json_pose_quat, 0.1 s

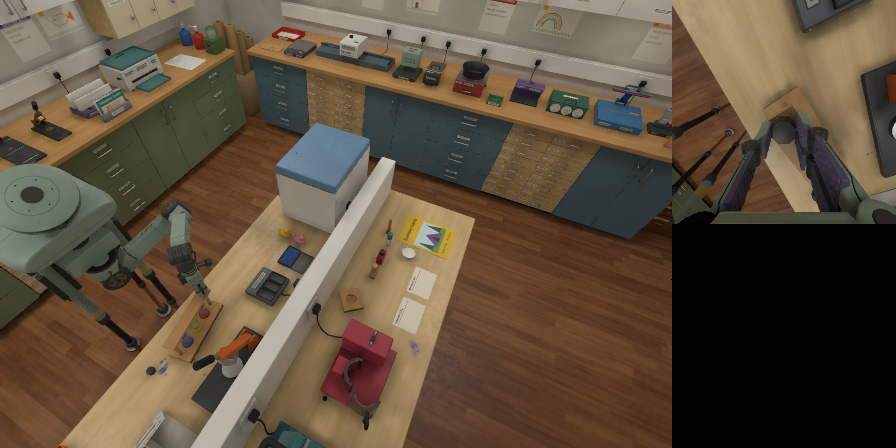R 615 120 161, 0 0 -100, 93 -38 0, 29. Base. Camera 1410 -208 1384, -30 56 -77, 88 48 1
{"arm": {"position": [0.615, 0.120, 0.161], "rotation": [0.000, -0.830, -0.558, 0.000], "gripper": 0.029}, "base": [0.000, 0.000, 0.000]}

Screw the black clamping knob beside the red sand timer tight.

{"arm": {"rotation": [0.001, -0.937, -0.350, 0.000], "gripper": 0.022}}
